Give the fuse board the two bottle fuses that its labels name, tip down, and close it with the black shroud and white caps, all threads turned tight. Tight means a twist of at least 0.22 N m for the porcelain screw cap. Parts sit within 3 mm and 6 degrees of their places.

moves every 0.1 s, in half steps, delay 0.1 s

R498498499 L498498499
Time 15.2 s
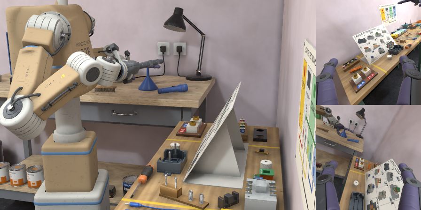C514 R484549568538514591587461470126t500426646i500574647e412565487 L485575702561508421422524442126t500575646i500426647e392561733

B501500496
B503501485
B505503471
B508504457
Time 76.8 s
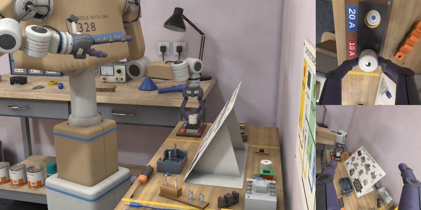C514 R467527539580514559559461430126t500426646i500574647e360537504 L537622668500600499595500468031t500524646i500476646e477566680

L498498501501612498500t500469486i500542478
L498498501501612498500t500470486i500541478
L498498501501608498500t500470487i500541479
L499498502501612498500
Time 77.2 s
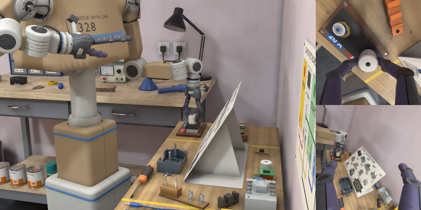C514 R467527539580514559559461430126t500426646i500574647e360537504 L537622668500600500542500409031t500523646i500476646e473566678

L499498502500612500500t500471487i500540479
L499498502500612500500
L499498502498610499500i500539480
L499498502498610499500t500472488
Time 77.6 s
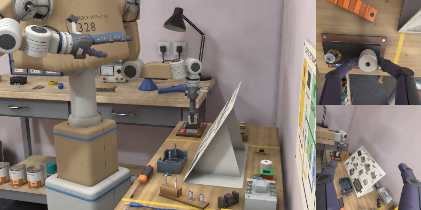C514 R467527539580514559559461430126t500426646i500574647e360537504 L537622668500600500473500404031t500523646i500476646e471567676

L499498502501610498500
L499498502501610498500
L500498500500610500500
L500498500500610500500
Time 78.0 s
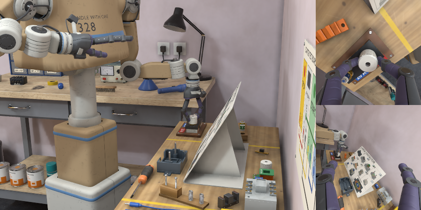C514 R467527539580514559559461430126t500426646i500574647e360537504 L537622668500600500407500463031t500523646i500476646e470567672

L500498500498610499500
L500498500498610499500
L498498499501612498500
L498498499501612498500
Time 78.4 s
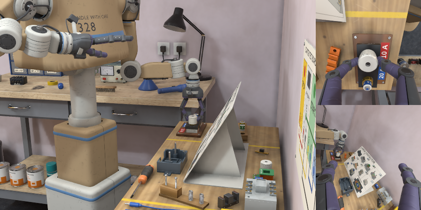C514 R467527539580514559559461430126t500426646i500574647e360537504 L537622668500600500405500531031t500523646i500476646e470567669

L498498499500612500500
L498498499500612500500
L498498499500612500500
L498498499500610500500
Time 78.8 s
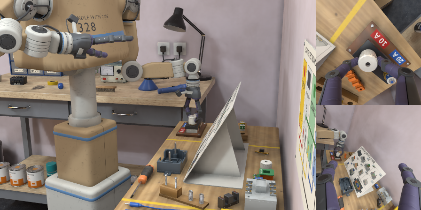C514 R468527539580514559559461430126t500426646i500574647e360537504 L537622668500600500458500591031t500523646i500476646e471567666

L498498499500610500500
L496498499500610500500
L496498499500610500500
L496498499500608500500
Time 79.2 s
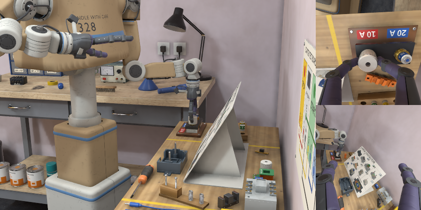C514 R468527539580514559559461430126t500426646i500574647e360537504 L537622668500600500546500589031t500523646i500476646e474566662

L496498499500610500500
L496498499500612500500
L496498501500610500500
L496498501500610500500
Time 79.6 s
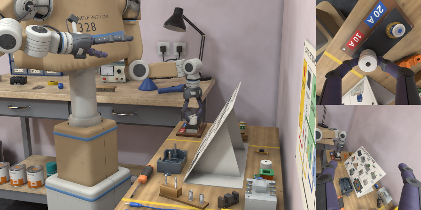C514 R468527539580514559559461430126t500426646i500574647e360537504 L537622668501600500592499538031t500524646i500476646e476565660

L498496501500602500500
L498496501500566500500
L498496501500524500500
hold
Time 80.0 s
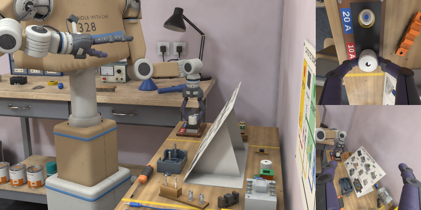C514 R468527539580514559559461430126t500426646i500574647e359537504 L537623668500600500596499471031t500523646i500476646e480565658

L498496501500500500500
Lt500479492i500530487
Lt500493498i500511497
Lt500501500i500499500
L498498501500496500500t500503500i500497500
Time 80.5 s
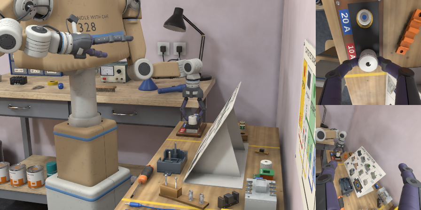C514 R467527539580514559559461430126t500426646i500574647e359537504 L537622668500600500595499469034t500525646i500475646e480564658

L498498501500490500500t500504500i500495500
L498498501500452500500t500506500i500494500
L499498502499408502500i500496500
L499498502499386502500t500502500
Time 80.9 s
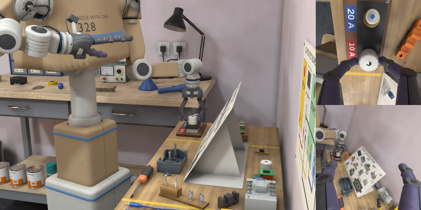C514 R467527539580514559559461430126t500426646i500574647e360537504 L537622668500600500600500503045t500531646i500470647e478565659

L499498502500382500500
L499498502500382500500
L499498502500384500500
L499498502500382500500
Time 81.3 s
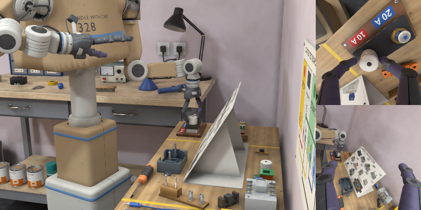C514 R467527539580514559559461430126t500426646i500574647e360537504 L537622668500600500562500579046t500532646i500469646e474566662

L499498502498384499500
L499498502498384499500
L499498502500386500500
L499498502500384500500
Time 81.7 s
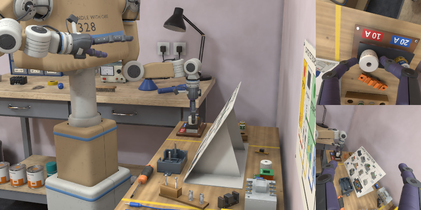C514 R467527539580514559559461430126t500426646i500574647e360537504 L537622668500600500492500600046t500532646i500469646e472566664

L499498504500382500500
L499498502498382499500
L499498502498384499500
L499498502499384502500
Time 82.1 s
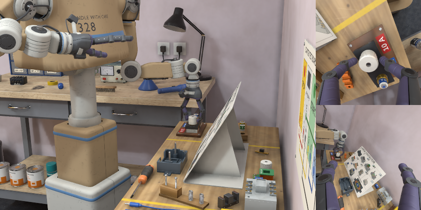C514 R467527539580514559559461430126t500426646i500574647e360537504 L537622668500600500420500560046t500532646i500469646e470567668

L499498502499382502500
L499498502500384500500
L499498504500382500500
L499498502498380499500
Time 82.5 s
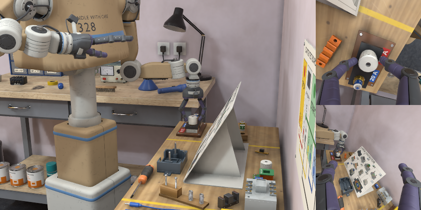C514 R467527539580514559559461430126t500426646i500574647e360537504 L537622668500600500402500478046t500532646i500469646e470567672

L499498502498382499500
L499498502500384500500
L499498502499382502500
L499498502499384502500
